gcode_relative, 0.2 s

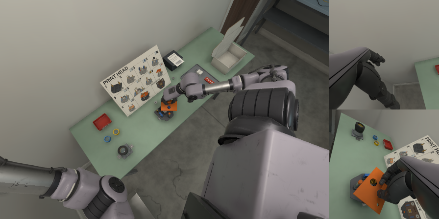R 299 -393 991, 1 -1 -100, 87 50 0, 14, tips 15 33 124, 22 59 124, 5 64 125, -12 43 55, -28 40 51. L 606 140 1349, 0 0 -100, -100 0 0, 96, tips 15 12 123, 26 -105 124, 5 -106 125, -16 -106 122, -40 -102 103. Base. Head -66 68. Camera 183 -52 1764, 15 -34 -93, -92 -40 0

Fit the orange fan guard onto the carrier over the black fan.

T1 G91 G1 X14.3 Y6.1 Z-3.3 A0.0 B0.0 C17.2 S0.0
